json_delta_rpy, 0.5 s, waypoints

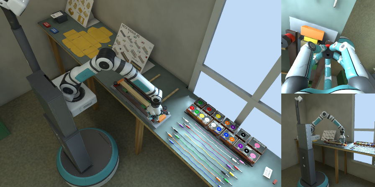R 417 -428 90, 0 0 -100, -80 60 0, 26, tips 0 -21 145, 20 -7 145, 12 17 145, -13 17 145, -21 -7 145. Base. Camera -278 -961 1446, 45 43 -78, 73 -69 3

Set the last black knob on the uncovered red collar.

{"arm": {"position": {"x": -0.5, "y": -0.5, "z": -0.3}, "rotation": {"roll": 0.1, "pitch": 0.1, "yaw": 7.1}, "grip": 0.18, "thumb": {"thumb_x": 0.0, "thumb_y": -1.3, "thumb_z": 0.2}, "index": {"index_x": 1.3, "index_y": 0.1, "index_z": 0.1}, "middle": {"middle_x": 1.0, "middle_y": 1.9, "middle_z": -0.1}, "ring": {"ring_x": -1.1, "ring_y": 2.1, "ring_z": -0.2}, "little": {"little_x": -1.7, "little_y": -0.4, "little_z": -0.1}}, "base": {"forward": 0.0, "left": -0.2, "turn_left": 0.0}}
